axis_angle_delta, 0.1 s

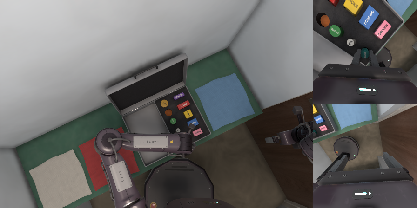R 388 -329 1134, 0 0 -100, 26 -97 0, 110. L 377 40 881, 18 -11 -98, -50 -86 0, 24. Base. Camera 335 175 2110, 18 0 -98, 2 -100 0

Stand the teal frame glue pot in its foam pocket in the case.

right position: 0.0 0.0 0.0
left position: -0.1 0.0 -0.1; gripper: 2.0
base: 0.0 0.0 0.0
